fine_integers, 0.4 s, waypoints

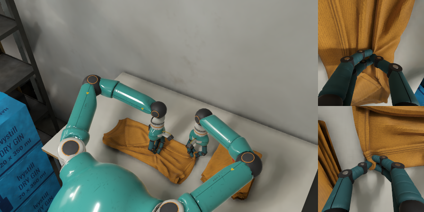R 513 -56 28, -9 9 -99, -1 100 9, 0, tips 0 -5 145, 12 10 147, -12 12 145. L 426 104 28, -16 0 -99, -99 0 16, 0, tips 0 5 146, 12 -5 147, -12 0 147. Camera -362 -589 1327, 55 46 -70, 60 -80 -5
51325,-5590,2781,209,-30506,-1313,0,0,-546,14467,1152,957,14724,-1152,1242,14528,42552,10404,2818,21332,-21429,-1769,0,0,469,14562,1151,-471,14718,-1151,-20,14664

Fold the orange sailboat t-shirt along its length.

51285,-5614,2821,215,-30432,-1441,0,0,2238,12600,1152,-1603,13355,-1151,-797,13560,42868,10380,2811,21336,-21423,-1773,0,0,-1931,12912,1152,1579,13568,-1152,1731,13514
